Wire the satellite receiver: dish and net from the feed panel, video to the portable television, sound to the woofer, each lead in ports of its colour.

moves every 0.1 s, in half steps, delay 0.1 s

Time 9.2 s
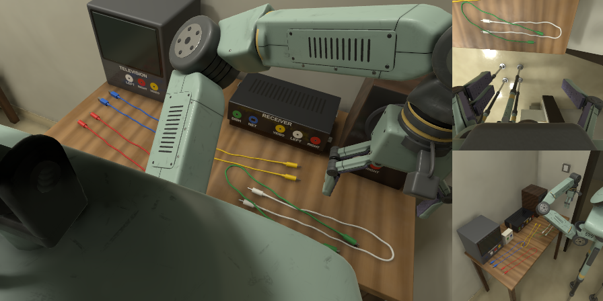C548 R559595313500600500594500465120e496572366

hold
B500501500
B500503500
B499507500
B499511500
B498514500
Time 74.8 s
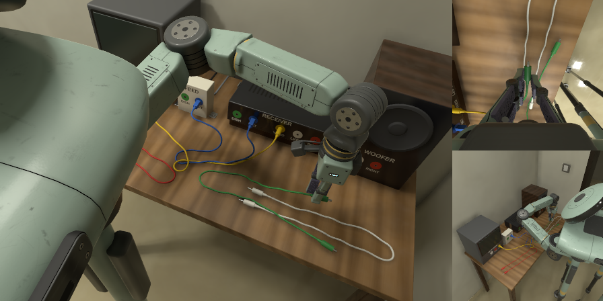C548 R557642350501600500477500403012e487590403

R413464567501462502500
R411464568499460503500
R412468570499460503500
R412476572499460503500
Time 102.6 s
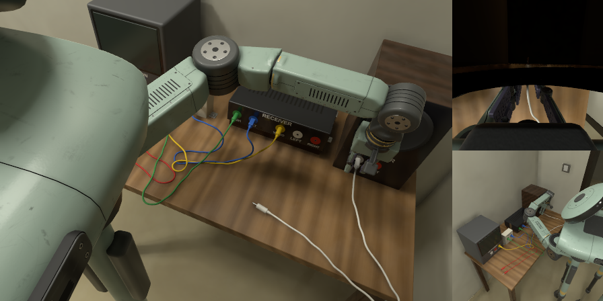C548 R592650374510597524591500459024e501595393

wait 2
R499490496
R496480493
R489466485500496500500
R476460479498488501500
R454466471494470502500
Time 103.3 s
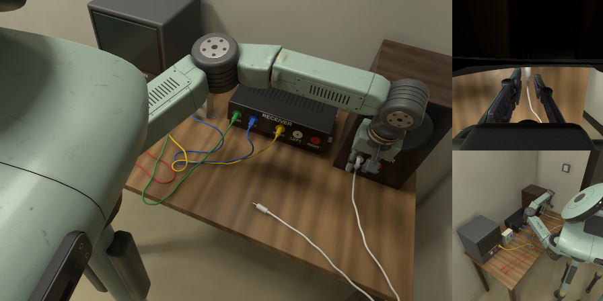C548 R591646372510597524592500460024e501593392

R433478465491454503500
R416494463488440502500
R404504459486430503500
R399508458485426501500
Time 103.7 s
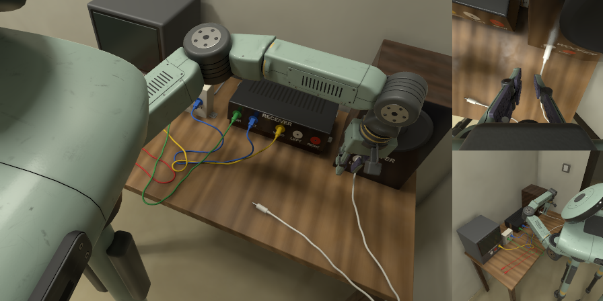C548 R578641365503598520599499489024e496589395

R397508457485424499500e448506541
R397508457484424497500e442504541
R401508457486426496500
R404512459488428496500
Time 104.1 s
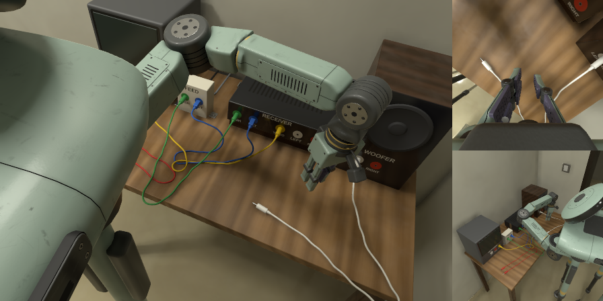C548 R557642356497599510591499540024e486589403

R413518462488436496500
R433530472490452495500
R458540481492468496500
R480538490497484499500
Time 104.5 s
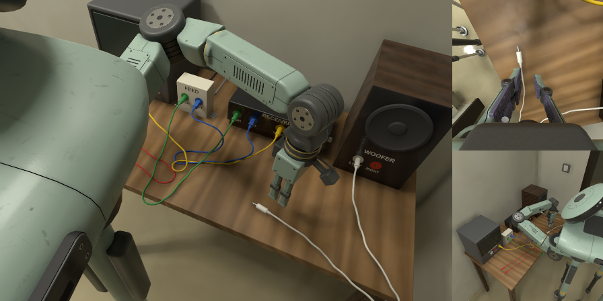C548 R539646349500600501565499576024e473588409

R495528497
R500516500
R500508500
hold
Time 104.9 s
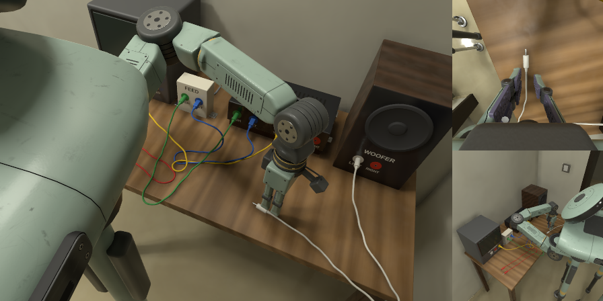C548 R537652348500600500559500581024e472590410

hold
hold
R494506502500498500500
R491514503
R487528504
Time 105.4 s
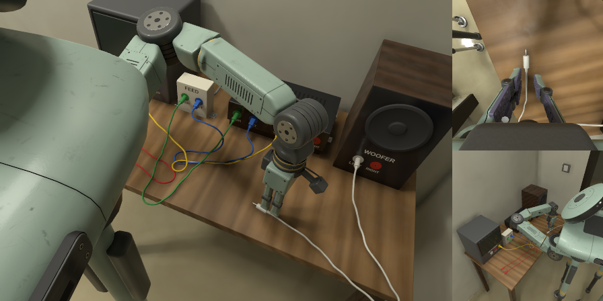C548 R537653348500600500559500581024e472590411

R487536506
R491540505500498500500
R496536501
R500526500
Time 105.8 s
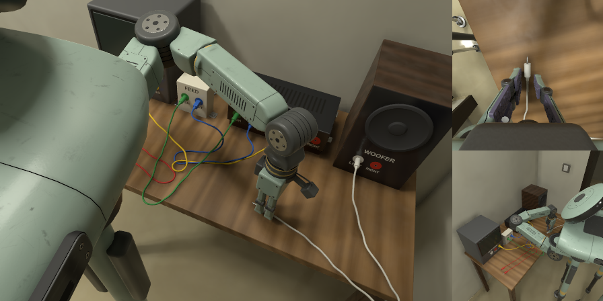C548 R534660349500600500558500581024e470593412

R500514500
hold
hold
R500506500500500500477
hold
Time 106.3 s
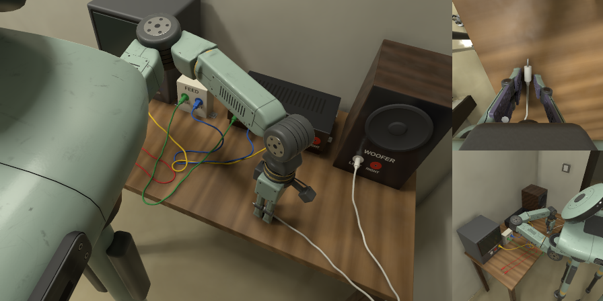C548 R534663349500600500558500581024e470595412

hold
hold
R501504502
hold
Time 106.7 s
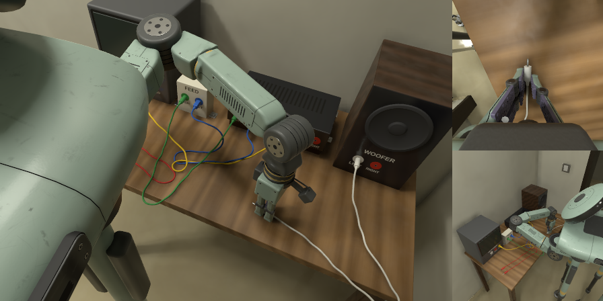C548 R534663348500600500558500581012e470595412

hold
hold
hold
hold
R501494502
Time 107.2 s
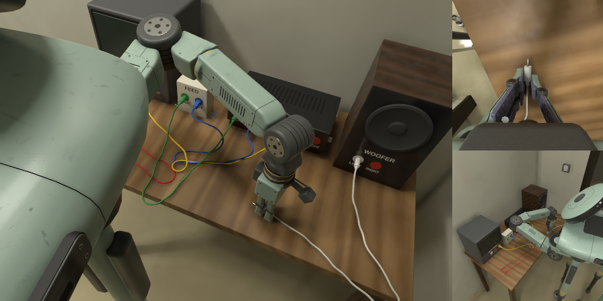C548 R534663348500600500558500581012e470595412

R501482502
R501462504500504500500
R503448509500510500500
R513446525500524500500
